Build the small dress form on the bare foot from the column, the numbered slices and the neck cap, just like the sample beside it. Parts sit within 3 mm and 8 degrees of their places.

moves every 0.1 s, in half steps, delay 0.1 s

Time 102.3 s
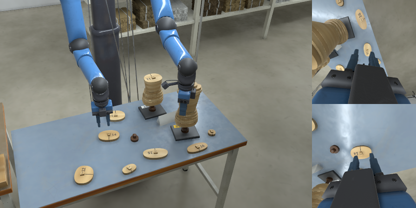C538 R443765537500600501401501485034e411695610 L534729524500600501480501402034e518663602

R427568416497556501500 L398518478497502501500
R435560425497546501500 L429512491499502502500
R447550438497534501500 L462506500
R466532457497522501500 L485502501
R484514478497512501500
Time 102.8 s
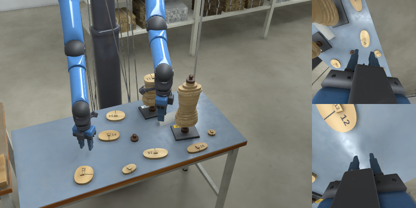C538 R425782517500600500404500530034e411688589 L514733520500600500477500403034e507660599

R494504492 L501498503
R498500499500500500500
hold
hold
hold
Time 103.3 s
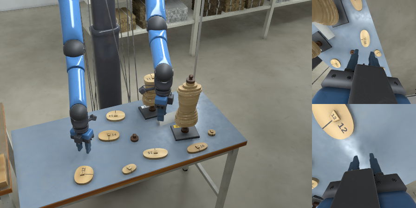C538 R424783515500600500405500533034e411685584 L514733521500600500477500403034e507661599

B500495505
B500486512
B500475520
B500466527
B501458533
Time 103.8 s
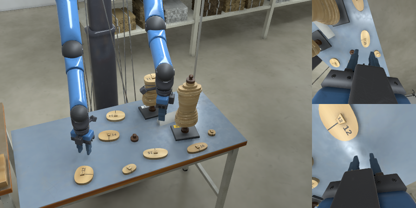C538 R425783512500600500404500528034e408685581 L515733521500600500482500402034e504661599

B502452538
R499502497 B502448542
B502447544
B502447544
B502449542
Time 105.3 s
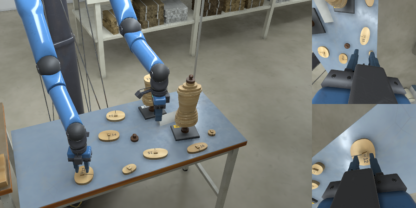C538 R427783485500600500400500498034e391685544 L510733520500600500512500401034e476661592

hold
hold
hold
hold
hold
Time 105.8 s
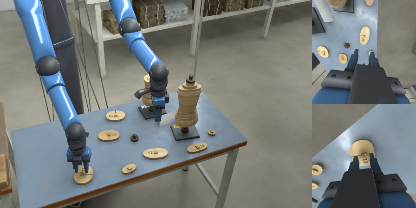C538 R426783484500600500400500499034e391685544 L509733520500600500512500401034e476661591

R500514500
R499530497
R499530497
R500520500500500500466
R500508500
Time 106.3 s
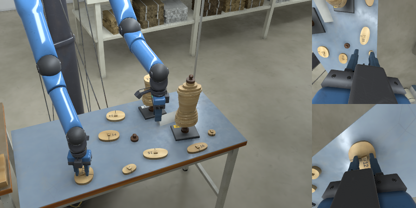C538 R427788484500600500400500499034e394681539 L509733520500600500512500401034e476661592

R499502502
hold
hold
hold
R499500502
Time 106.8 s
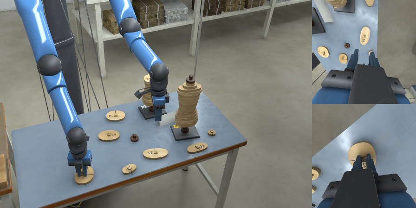C538 R427789484500600500400500499017e394680538 L509733520500600500512500401034e476661592

R499490502
R502476505500498500500 L499496497
R516460522500492500500 L492474491
R529448544500486500500 L487448483
R541440565500478500500 L482424473
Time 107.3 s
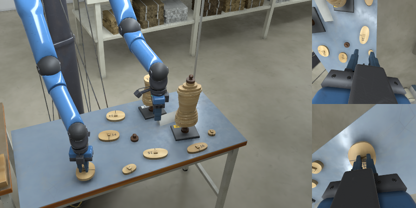C538 R429782488500600500400500494017e391686545 L508729518500600500512500401034e476660591

R552432581500470500500 L474406466
R562430591500462500500 L471394461
R565432594502458501500 L471386456
R566434597502452501500 L471386454
R566434599502448501500 L473390457
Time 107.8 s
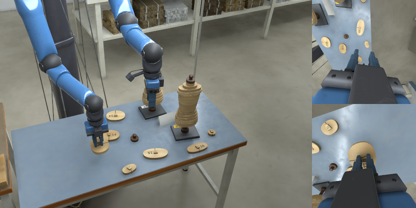C538 R445764511500600499408499462017e387693564 L501701508500600500512500401034e474651583

R567436599502444501500 L475402462
R567438599503442499500 L479418469
R569438602503440499500 L484444480
R569440602502438501500 L493470489
R571442602500438500500 L499488496
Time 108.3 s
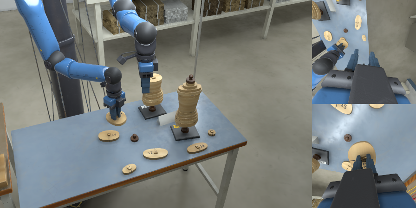C538 R463746539500600500441500419017e390694572 L495679499500600500512500401034e472632575

R571444602500438500500 L501496498
R571446602502440501500
R572448605502440501500
R571452607502444501500
R571458607501450498500
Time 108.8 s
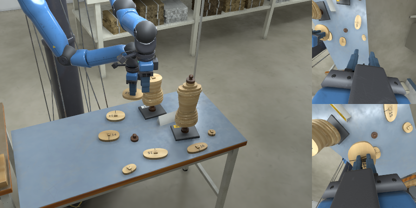C538 R482732568499600499495499400017e403690578 L495679498500600500512500401034e472631574

R572466609501454498500
R571474609502458501500
R564486598502466501500
R556498583501474498500
R537504557501482498500
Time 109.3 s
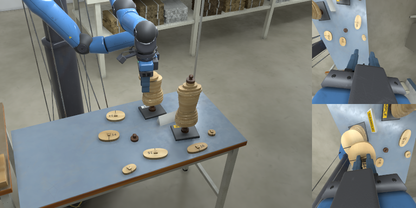C538 R501725596499600500534500406017e421680588 L495679499500600500512500401034e472631574

R519504532501492498500
R508506513501498498500
R501510503
R499508497
hold
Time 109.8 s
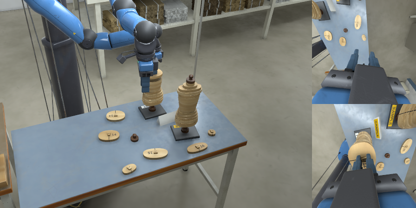C538 R505727603500600500540500408017e426675592 L495679498500600500512500401034e472631574

hold
hold
R500500500
R502506501
R502508501
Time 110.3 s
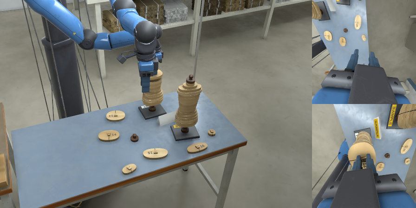C538 R505728602500600500540500408017e426676592 L495679499500600500512500401034e472631574

R502510501
R499510502
R499510502
R500510500
R500506500
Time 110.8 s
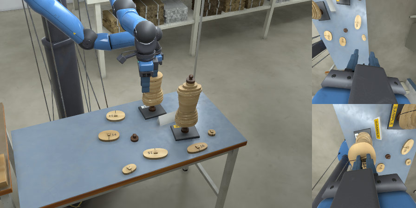C538 R505731603500600500540500408017e426675592 L495679499500600500512500401034e472631574

hold
hold
R500500500500500500510
R500498500500500500507
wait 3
R498496499500500500510
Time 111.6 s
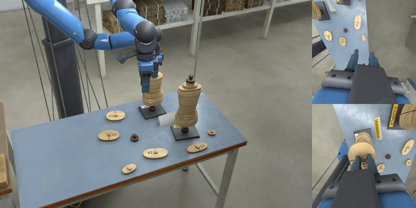C538 R505731603500600500540500408024e426675592 L495679498500600500512500401034e472631574

R500486500
R496478499
R474476491500502500500
R447484482500506500500
R424500474500510500500
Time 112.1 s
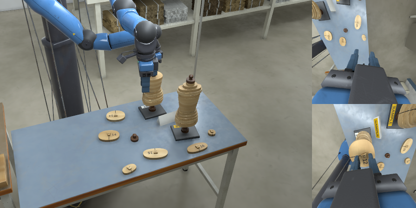C538 R503727602500600500539500408034e424677591 L496679499500600500512500401034e472631574

R410514471500510500500
R405536469499512502500
R405560469499514502500
R412582474500512500500
R417596478500512500500
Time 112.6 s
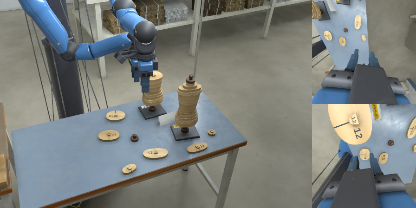C538 R479734594500600500529500404034e401691587 L495679498500600500512500401034e472631574

R426608483499512502500
R435614486499510502500
R446614490500510500500
R456608493500508500500
R468594495500506500500
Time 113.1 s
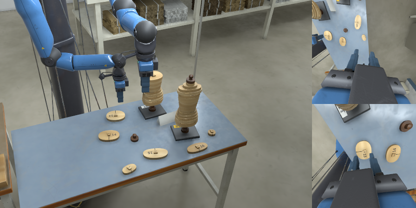C538 R460764589500600500518500402034e381696584 L495679499500600500512500401034e472631574

R475578498501504498500
R485550499501504498500
R494526500
hold
R498502499
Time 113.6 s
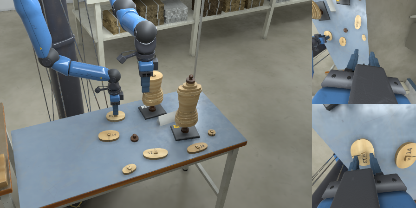C538 R454783588500600500514500401034e379697584 L495679498500600500512500401034e472631574

hold
hold
R499514502
R499528502
R499526502
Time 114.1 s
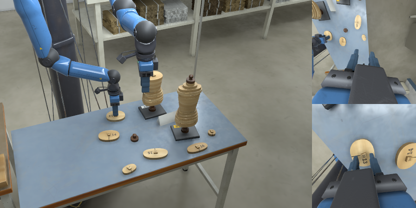C538 R454785588500600500514500401034e379697584 L495679499500600500512500401034e472631574

R502518501500500500466
R502510501
hold
hold
hold
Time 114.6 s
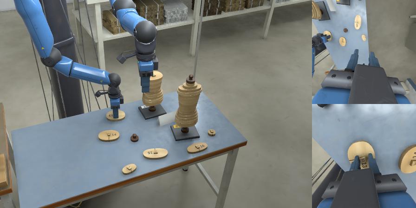C538 R454789588500600500514500401020e382696584 L495679499500600500512500401034e472631574

hold
R498500499
R498488499
R500474500
R508458494500498500500
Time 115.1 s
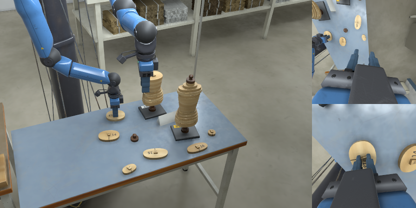C538 R454787588500600500514500401017e381696584 L495679498500600500512500401034e472631574

R513444487500496500500
R518430483500496500500
R526418479500494500500
R532408475499492502500
R536398474497492501500
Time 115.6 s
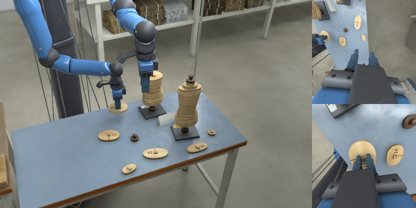C538 R459768584500600501519501402017e379697584 L495679499500600500512500401034e472631574

R542390476498490499500
R546386482500490500500
R552386490499490502500
R559390501499488502500
R569402520500488500500
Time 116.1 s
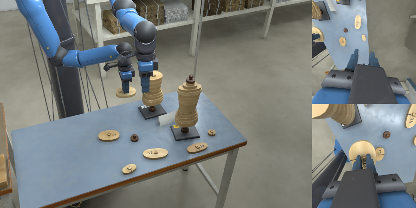C538 R472737579500600500528500404017e391694583 L495679498500600500512500401034e472631574

R580418538500490500500
R588444558500490500500
R592470570500490500500
R587488574500492500500 L499498502
R576500568501494498500
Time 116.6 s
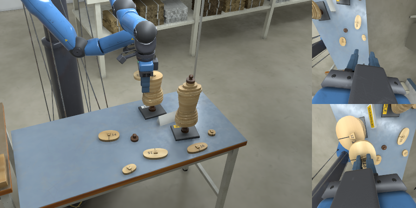C538 R495721593499600499538500407017e416683587 L495679498500600500512500401034e472631574

R551506549
R526506528
R511510512
R501512503
hold
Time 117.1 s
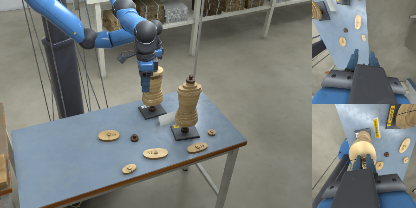C538 R505723603500600500540500408017e426675592 L495679499500600500512500401034e472631574

hold
hold
R500500500
hold
hold
R499498497
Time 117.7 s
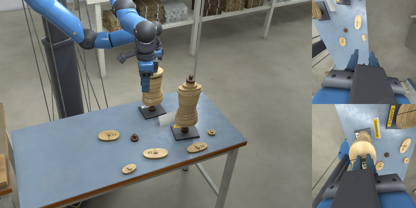C538 R505724603500600500540500408017e426675592 L495679499500600500512500401034e472631574

hold
hold
hold
R499502502
R499506502
R500510500
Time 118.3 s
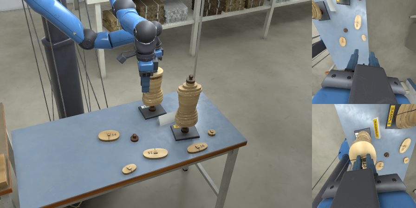C538 R505724602500600500539500408017e426675592 L495679499500600500512500401034e472631574

R500510500
R498510499
R498510499
R498510499
R498508499
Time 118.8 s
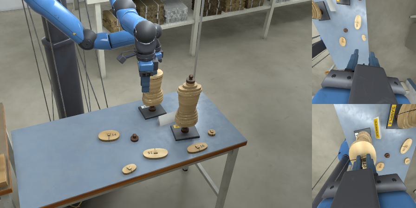C538 R505727602500600500539500408017e426676592 L495679499500600500512500401034e472631574

hold
hold
R500500500500500500510
R500498500500500500507
hold
hold
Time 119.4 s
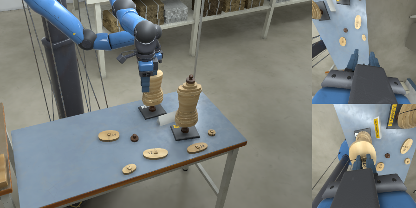C538 R505728602500600500539500408018e425676591 L495679499500600500512500401034e472631574

hold
R499498502500500500508
R499488502
R496476499500502500500
R482474490500514500500
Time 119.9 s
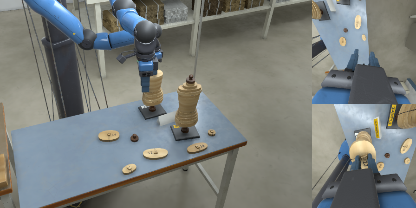C538 R505726602500600500539500408024e426676591 L495679499500600500512500401034e472631574

R466480482500532500500
R450486472499548502500
R438494464499560502500
R432506458500574500500
R428518452500584500500
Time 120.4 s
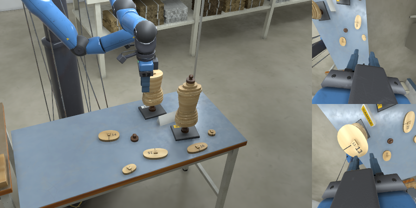C538 R492722595500600500498500400034e417683588 L495679499500600500512500401034e472631574

R426532449500592500500
R427546447499598502500
R430558444499600502500
R435568442500602500500
R440578441500604500500
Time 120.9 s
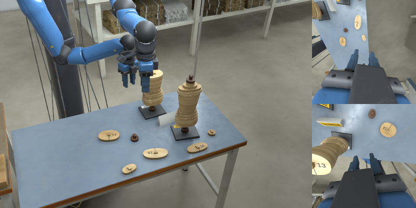C538 R472734580500600500419500442034e396693583 L495679499500600500512500401034e472631574

R444584443500604500500
R448588442500602500500
R452590441500602500500
R457590445498604499500
R463588447497604501500
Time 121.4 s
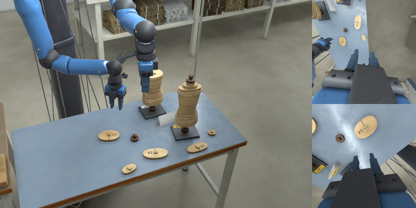C538 R458759563500600501407500537034e381696581 L495679499500600500512500401034e472631574

R468582451500600500500
R473574455498594499500
R477562462498584499500
R483548469498568499500
R490532480498546499500
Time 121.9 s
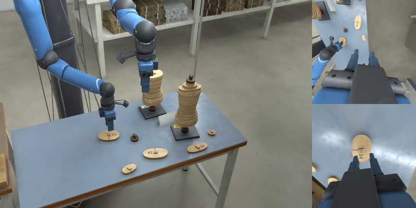C538 R450780551500600501471499596034e379696579 L495679499500600500512500401034e472631574

R497516490500524500500
R499504497500510500500
hold
hold
hold
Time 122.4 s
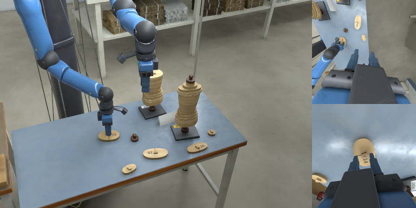C538 R449783549500600500488500599034e380696578 L495679499500600500512500401034e472631574

R500500500
R500502500
R500516500
R499528502
R499526502
R500520500500500500466
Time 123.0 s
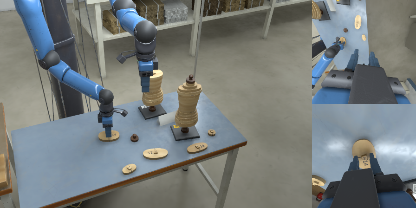C538 R449787549500600500487500599034e381696578 L495679499500600500512500401034e472631574

R500510500
hold
R499502502
hold
hold
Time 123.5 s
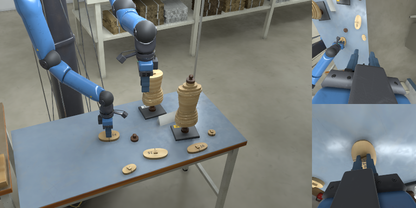C538 R449789549500600500487500599017e382696577 L495678499500600500512500401034e472631574

R500500500
R500490500
R502474501500496500500
R509458503500480500500
R514448507500462500500
R523438512500444500500
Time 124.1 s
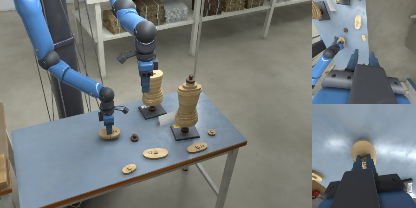C538 R450782549500600500477500597017e381696578 L495679499500600500512500401034e472631574

R530430517500430500500
R538422519500418500500
R543418521500408500500
R548414527499402502500
R553412531501398503500
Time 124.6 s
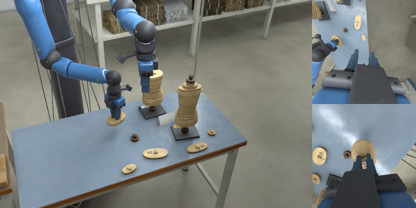C538 R460761555500600499416501554017e383696579 L495679499500600500512500401034e472631574

R556412534502398501500
R557412538500398500500
R559414544500396500500
R560418546502396501500
R561424551502396501500
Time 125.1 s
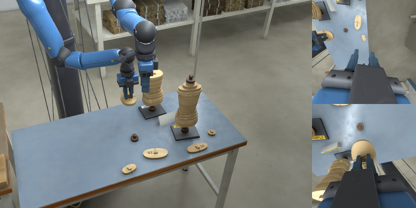C538 R476737565500600500409500458017e396692578 L495679499500600500512500401034e472631574

R561432557500398500500
R559442563500400500500
R557450568500400500500
R556462576500406500500
R555476580500414500500
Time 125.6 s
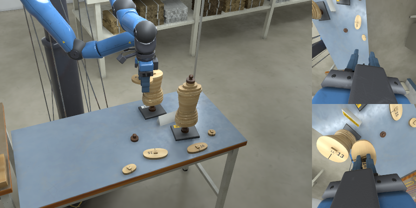C538 R493720583500600500484500401017e414684582 L495679499500600500512500401034e472631574

R551490581500428500500
R546498575501442498500
R532504555501462498500
R517506531501482498500
R506508513501494498500
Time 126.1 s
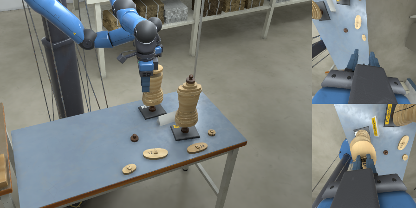C538 R504719602500600499538500408017e426675591 L496679499500600500512500401034e472631574

R501510503
R498508499502500501500
hold
R500498500500500500500
hold
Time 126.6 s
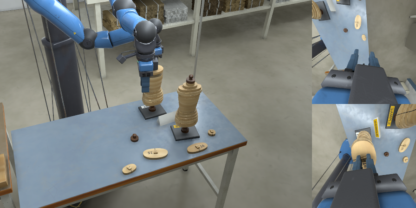C538 R505721603500600500540500408017e427675592 L495679498500600500512500401034e472631574

hold
hold
R501502498
R501506498
R501508498
R500510500
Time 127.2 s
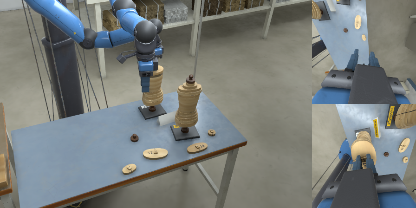C538 R505721602500600500540500408017e427675592 L495679499500600500512500401034e472631574

R500512500
R499510502
R497508501
hold
R500502500
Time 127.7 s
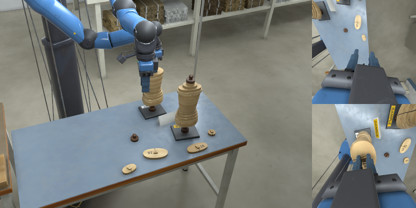C538 R505724602500600500540500408017e426675592 L495679499500600500512500401034e472631574

hold
R500500500
R500500500500500500510
hold
R500498500500500500507
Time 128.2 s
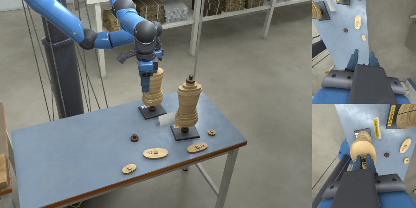C538 R505724602500600500540500408018e426675592 L495679499500600500512500401034e472631574

hold
R500496500500500500507
R499484502
R499474496
R502478471501500496500
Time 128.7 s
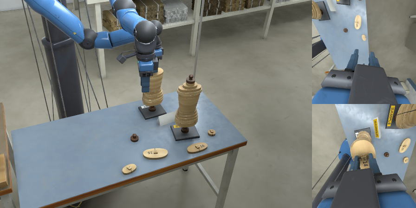C538 R505722602500600500540500408034e426675592 L495679499500600500512500401034e472631574

R502486444502500494500
R503492418503500492500
R503498399503500492500
R503506387503500491500
R505512379506500489500
